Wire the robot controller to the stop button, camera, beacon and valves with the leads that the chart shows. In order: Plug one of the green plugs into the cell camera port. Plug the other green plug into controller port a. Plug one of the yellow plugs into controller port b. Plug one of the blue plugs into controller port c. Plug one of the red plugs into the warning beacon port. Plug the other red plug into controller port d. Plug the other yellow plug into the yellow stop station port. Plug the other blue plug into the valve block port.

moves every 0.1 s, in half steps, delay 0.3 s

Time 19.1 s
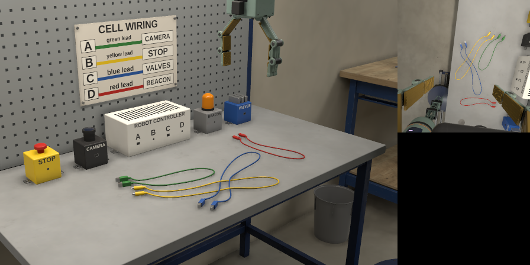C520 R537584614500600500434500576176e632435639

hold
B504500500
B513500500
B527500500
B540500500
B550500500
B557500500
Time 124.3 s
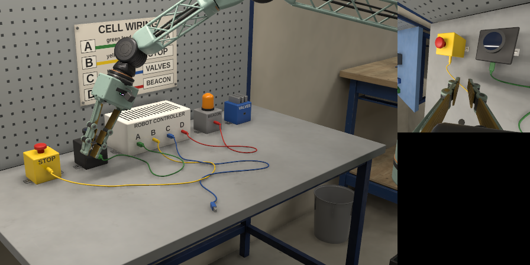C520 R415652627462587467566550557027e549522649

B435500500
B438500500
B443500500
B450500500
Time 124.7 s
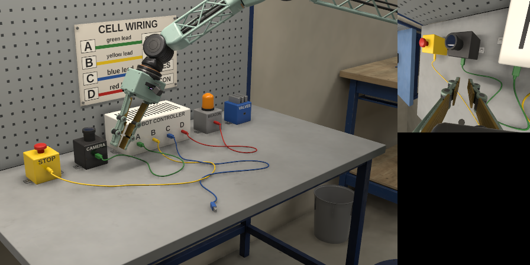C520 R437652645462587467566550557027e570522668

B457500500
B466500500
B475500500
B485500500
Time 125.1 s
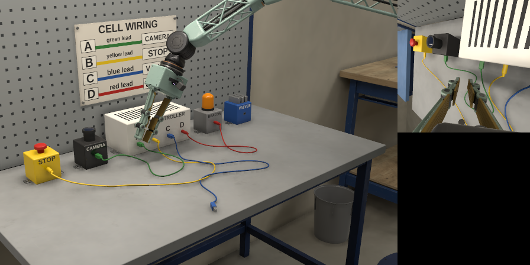C520 R454651660462586467565550556027e588522684

hold
hold
hold
hold
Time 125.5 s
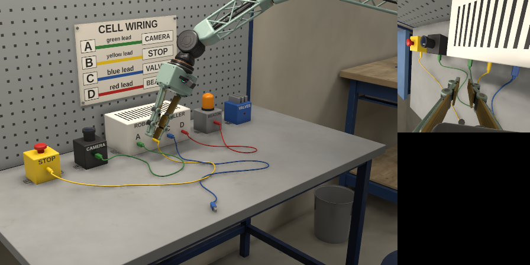C520 R461651667462586467565551556027e597522691

hold
hold
R507500491502492498509
R513500480503484495500
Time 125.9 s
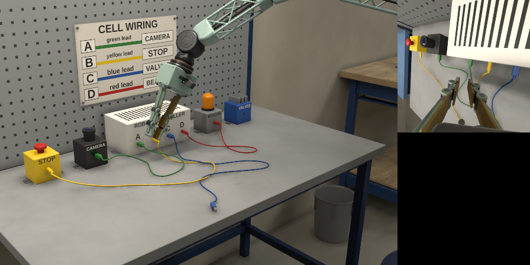C520 R461651666462587467566550557027e597522691

R519502468507474495500
R526502459507468493500
R529502457509464492500
R529502455509464492500
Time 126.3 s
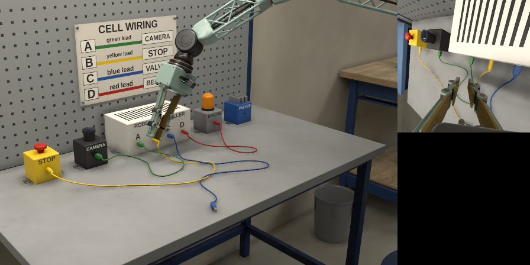C520 R463652664466588466562548562034e596523690

R531502452511462492500
R531502454511462492500
R531502454511462492500
R531502452511462494500
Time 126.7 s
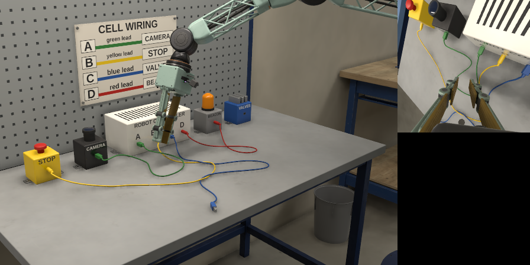C520 R469652655479591465546541579036e595527686

R531504452511462494500
R531504452512462496500
R529502455512462498500
R529500455512462498500
